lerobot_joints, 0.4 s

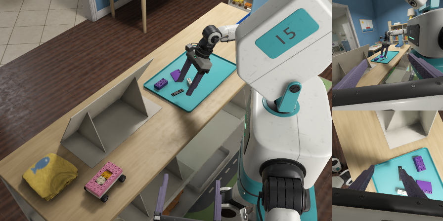R joints 107 99 -106 126 -89 68 -6, 386 -370 100, 34 22 -92, 56 -83 0, 80. L joints -8 45 39 123 -38 90 -48, 281 225 303, 5 -100 -7, -100 -5 0, 128. Torso joints 335. Base. Camera 257 709 1099, 13 -67 -73, -98 -20 0
{"right_j1.pos": 106.7, "right_j2.pos": 98.7, "right_j3.pos": -105.8, "right_j4.pos": 126.4, "right_j5.pos": -89.2, "right_j6.pos": 68.4, "right_j7.pos": -6.3, "right_grip.pos": 63, "left_j1.pos": -7.7, "left_j2.pos": 45.2, "left_j3.pos": 39.0, "left_j4.pos": 123.1, "left_j5.pos": -38.1, "left_j6.pos": 89.7, "left_j7.pos": -47.9, "left_grip.pos": 100, "t1.pos": 335.3, "forward.pos": 0.0, "left.pos": 0.0, "turn_left.pos": 0.0}

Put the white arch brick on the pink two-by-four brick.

{"right_j1.pos": 106.8, "right_j2.pos": 105.6, "right_j3.pos": -109.1, "right_j4.pos": 113.8, "right_j5.pos": -87.4, "right_j6.pos": 68.0, "right_j7.pos": -21.6, "right_grip.pos": 63, "left_j1.pos": -7.8, "left_j2.pos": 45.0, "left_j3.pos": 39.0, "left_j4.pos": 123.1, "left_j5.pos": -38.2, "left_j6.pos": 89.8, "left_j7.pos": -48.2, "left_grip.pos": 100, "t1.pos": 337.1, "forward.pos": 0.0, "left.pos": 0.0, "turn_left.pos": 0.0}
